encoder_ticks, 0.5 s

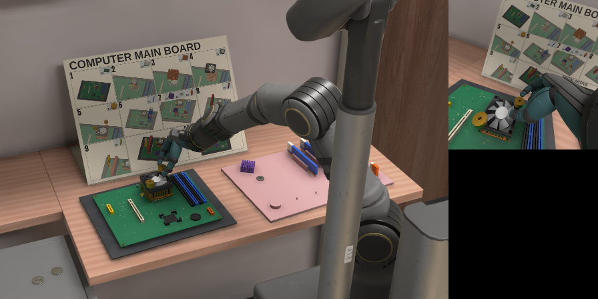R joints -56 24 -38 108 68 15 -17, 531 249 941, 5 49 -87, 99 -11 -1, 20, tips 13 17 104, 13 63 106, 5 37 62. Torso joints 503. Base. Camera -779 674 1831, 78 -34 -52, -40 -92 1
1408,2319,1619,3271,2824,2224,1849,20,13,17,104,13,63,106,5,37,62,503,0,0,2048

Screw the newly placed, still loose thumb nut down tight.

1607,2368,1731,3170,2897,2469,1537,21,12,17,104,13,63,105,5,37,62,503,0,0,2048
